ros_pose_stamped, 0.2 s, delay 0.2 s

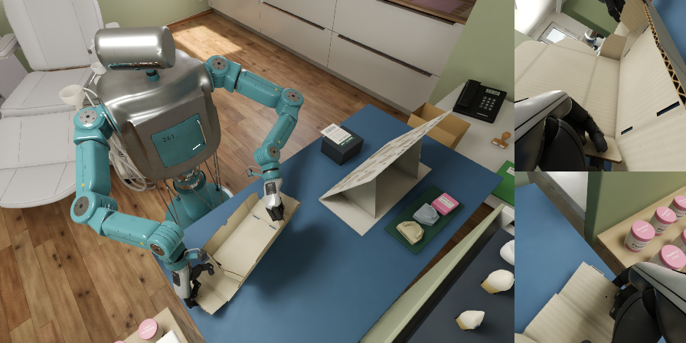R 672 -193 48, 10 54 -83, 40 -79 -47, 40, tips 15 10 114, 15 87 115, 6 44 74. L 621 114 28, 44 6 -90, -71 63 -31, 0, tips 7 -35 107, 21 -40 100, 6 -48 63. Base. Camera 1011 -197 898, -54 33 -77, 58 81 -6
right_pose: {position: {x: 0.6716, y: -0.1933, z: 0.0484}, orientation: {x: -0.940, y: -0.183, z: -0.104, w: 0.269}}
right_gripper: {position: 0.0402}
right_thumb: {thumb_x: 0.0151, thumb_y: 0.0101, thumb_z: 0.1144}
right_index: {index_x: 0.0151, index_y: 0.0869, index_z: 0.1153}
right_middle: {middle_x: 0.0059, middle_y: 0.0437, middle_z: 0.0742}
left_pose: {position: {x: 0.6209, y: 0.1135, z: 0.0284}, orientation: {x: -0.422, y: 0.877, z: -0.070, w: 0.216}}
left_gripper: {position: 0.0000}
left_thumb: {thumb_x: 0.0075, thumb_y: -0.0350, thumb_z: 0.1067}
left_index: {index_x: 0.0214, index_y: -0.0396, index_z: 0.1005}
left_middle: {middle_x: 0.0062, middle_y: -0.0478, middle_z: 0.0635}
base: {forward: 0.0000, left: 0.0000, turn_left: 0.000}

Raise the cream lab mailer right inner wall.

right_pose: {position: {x: 0.6690, y: -0.1782, z: 0.0620}, orientation: {x: -0.953, y: -0.203, z: -0.121, w: 0.189}}
right_gripper: {position: 0.0247}
right_thumb: {thumb_x: 0.0150, thumb_y: 0.0098, thumb_z: 0.1144}
right_index: {index_x: 0.0189, index_y: 0.0556, index_z: 0.1060}
right_middle: {middle_x: 0.0051, middle_y: 0.0506, middle_z: 0.0799}
left_pose: {position: {x: 0.6213, y: 0.1154, z: 0.0142}, orientation: {x: -0.431, y: 0.876, z: -0.073, w: 0.203}}
left_thumb: {thumb_x: 0.0184, thumb_y: -0.0460, thumb_z: 0.0987}
left_index: {index_x: 0.0220, index_y: -0.0400, index_z: 0.1011}
left_middle: {middle_x: 0.0063, middle_y: -0.0448, middle_z: 0.0642}
